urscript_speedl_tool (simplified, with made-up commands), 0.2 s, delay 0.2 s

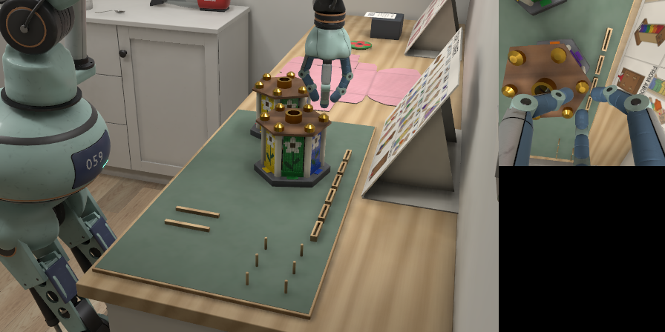R 156 450 1162, 0 100 0, 80 0 -60, 27, tips 0 -21 146, 19 11 146, -19 11 146. Base. Camera 634, 0 46 89, 100 0 0

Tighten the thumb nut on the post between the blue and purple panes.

speedl(in_tool([0.001, 0.000, 0.007, 0.00, 0.00, 0.00]), a=5)
rq_move(205)
set_thumb([0.000, 0.000, 0.000])
set_index([0.000, 0.000, 0.000])
set_middle([0.000, 0.000, 0.000])
set_base([0.000, 0.000, 0.00])
